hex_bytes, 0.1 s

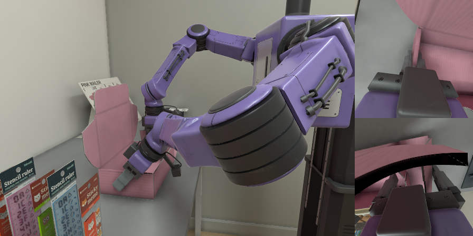R -83 311 857, 0 100 0, 21 0 98, 94. L -155 319 593, -65 75 14, 21 0 98, 13. Base. Camera 358, 0 23 97, 100 1 0

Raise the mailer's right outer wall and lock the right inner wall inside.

7FB79C79980080080000E800800800800800800E71800800800
